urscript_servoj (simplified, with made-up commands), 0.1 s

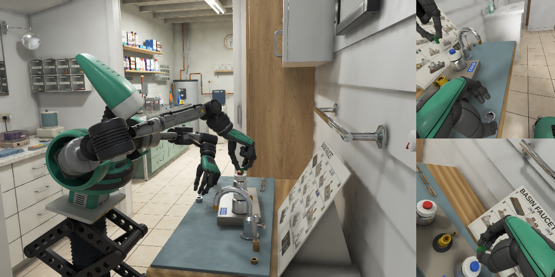R joints 130 40 -97 97 88 -65 35, 597 -70 187, 3 0 -100, 90 43 3, 8, tips 15 33 124, 24 55 125, 6 57 125, -10 43 56, -22 41 51. L joints 91 61 -76 123 104 -53 10, 421 44 61, -31 -27 -91, -59 81 -4, 43, tips 15 -18 124, 24 -76 125, 6 -76 125, -10 -40 66, -21 -39 59. Torso joints 144. Base. Camera 713 -1161 470, -20 96 -17, 98 20 -2
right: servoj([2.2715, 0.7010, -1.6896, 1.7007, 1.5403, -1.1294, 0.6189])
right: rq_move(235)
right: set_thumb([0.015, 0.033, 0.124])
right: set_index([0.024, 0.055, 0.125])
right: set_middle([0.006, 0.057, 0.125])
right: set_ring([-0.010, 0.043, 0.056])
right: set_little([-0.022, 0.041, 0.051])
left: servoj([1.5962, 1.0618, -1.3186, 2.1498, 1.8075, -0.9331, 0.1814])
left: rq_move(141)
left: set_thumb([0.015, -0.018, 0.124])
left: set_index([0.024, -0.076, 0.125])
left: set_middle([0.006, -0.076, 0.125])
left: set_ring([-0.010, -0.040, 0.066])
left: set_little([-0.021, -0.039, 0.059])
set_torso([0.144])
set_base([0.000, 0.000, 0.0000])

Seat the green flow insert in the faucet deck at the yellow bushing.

right: servoj([2.2497, 0.6052, -1.7202, 1.7304, 1.4653, -1.0911, 0.7638])
right: rq_move(255)
right: set_thumb([0.016, 0.044, 0.121])
right: set_index([0.023, 0.050, 0.124])
right: set_middle([0.006, 0.051, 0.123])
right: set_ring([-0.010, 0.044, 0.055])
right: set_little([-0.021, 0.041, 0.051])
left: servoj([1.5996, 1.0646, -1.3155, 2.1529, 1.8101, -0.9367, 0.1838])
left: rq_move(140)
left: set_thumb([0.015, -0.017, 0.124])
left: set_index([0.024, -0.075, 0.125])
set_torso([0.143])
set_base([0.000, 0.000, 0.0002])
